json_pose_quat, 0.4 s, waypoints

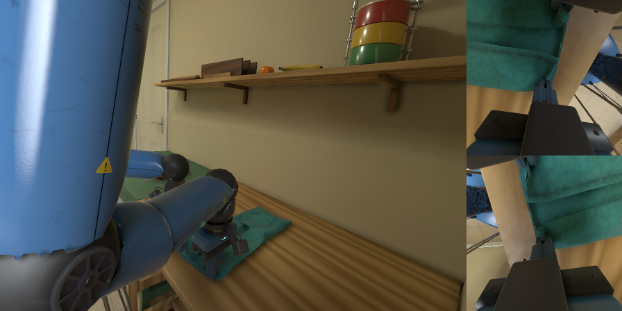R 290 -91 16, 6 8 -100, 99 12 7, 4. L 274 41 16, 8 -6 -99, -99 -12 -7, 3. Base. Camera 6 -446 397, 65 73 -21, 75 -65 8
{"right": {"position": [0.290, -0.091, 0.016], "rotation": [0.004, -0.662, -0.748, -0.048], "gripper": 0.004}, "left": {"position": [0.274, 0.041, 0.016], "rotation": [0.004, -0.747, 0.663, -0.051], "gripper": 0.003}, "base": [0.000, 0.000, 0.000]}

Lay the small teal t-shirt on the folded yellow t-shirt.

{"right": {"position": [0.293, -0.091, 0.125], "rotation": [-0.071, -0.652, -0.744, -0.131], "gripper": 0.001}, "left": {"position": [0.277, 0.042, 0.125], "rotation": [0.089, -0.737, 0.659, -0.123], "gripper": 0.002}}
